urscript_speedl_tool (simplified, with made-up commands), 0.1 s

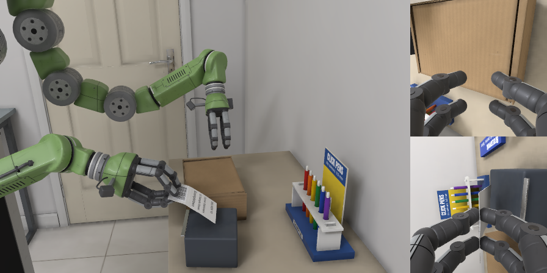R -83 382 690, 94 35 -6, -35 94 2, 0, tips 18 -5 146, 18 8 146, -18 7 146, -18 -6 146. L 30 402 999, 6 86 -51, -7 51 86, 26, tips 19 21 147, 18 -21 146, -18 -21 147, -18 21 146. Base. Camera 535, -1 35 94, 100 4 0

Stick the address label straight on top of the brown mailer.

right: speedl(in_tool([-0.146, -0.021, 0.022, 0.00, -0.08, -0.03]), a=5)
right: rq_move(255)
right: set_thumb([0.000, 0.000, 0.000])
right: set_index([0.000, 0.000, 0.000])
right: set_middle([0.000, 0.000, 0.000])
right: set_ring([0.000, 0.000, 0.000])
left: speedl(in_tool([0.000, 0.000, 0.000, 0.00, 0.00, 0.00]), a=5)
left: rq_move(202)
left: set_thumb([0.000, 0.000, 0.000])
left: set_index([0.000, 0.000, 0.000])
left: set_middle([0.000, 0.000, 0.000])
left: set_ring([0.000, 0.000, 0.000])
set_base([0.000, 0.000, 0.00])
